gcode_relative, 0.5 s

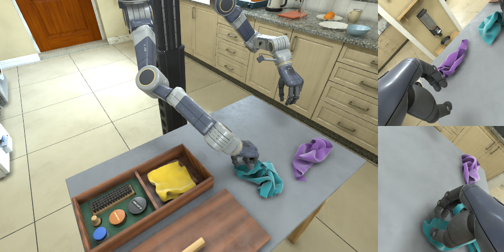R 612 -89 31, 1 6 -100, 9 99 6, 25, tips 15 27 125, 24 67 125, 6 67 125, -10 40 66, -22 40 59. L 525 224 143, 17 -5 -98, -95 26 -17, 26, tips 15 -26 124, 23 -67 125, 6 -67 125, -10 -40 66, -22 -39 59. Base. Camera 954 -519 654, -65 39 -65, 53 85 -3

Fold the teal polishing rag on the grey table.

T1 G91 G1 X0.3 Y2.2 Z-14.1 A0.0 B0.0 C0.0 S25.5
T2 G91 G1 X-0.2 Y-0.3 Z0.2 A0.0 B0.0 C0.0 S26.4
